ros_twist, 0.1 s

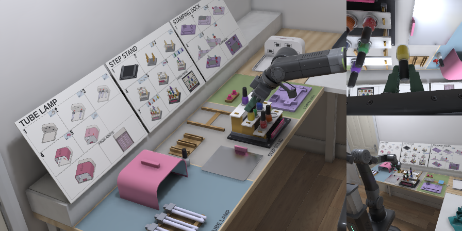R 510 -48 176, 57 3 -82, -4 100 1, 16. Base. Camera -8 1401 1063, 43 -75 -50, -89 -43 -12

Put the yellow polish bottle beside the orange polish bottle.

twist: {linear: {x: -0.042, y: -0.237, z: 0.034}, angular: {x: -0.03, y: -0.01, z: -0.26}}
gripper: {position: 0.000}
cmd_vel: {linear: {x: 0.000, y: 0.000}, angular: {z: 0.00}}
